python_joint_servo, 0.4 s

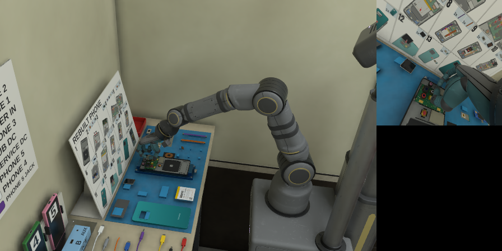R joints -8 19 -19 106 25 21 -14, 551 -50 46, 1 12 -99, 97 -23 -2, 2, tips 14 29 90, 15 50 92, 5 37 54. Torso joints 420. Base. Camera 265 979 928, 12 -81 -57, -99 -16 3
arm.servo_j([-0.140, 0.324, -0.340, 1.856, 0.436, 0.368, -0.239])
arm.gripper.move(0.002)
arm.move_thumb(0.014, 0.029, 0.090)
arm.move_index(0.015, 0.050, 0.092)
arm.move_middle(0.005, 0.037, 0.054)
torso.move(0.420)
base.move(0.000, 0.000, 0.000)

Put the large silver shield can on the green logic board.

arm.servo_j([0.140, 0.362, -0.125, 1.826, 0.665, 0.426, -0.693])
arm.gripper.move(0.000)
arm.move_thumb(0.015, 0.033, 0.088)
arm.move_index(0.016, 0.046, 0.090)
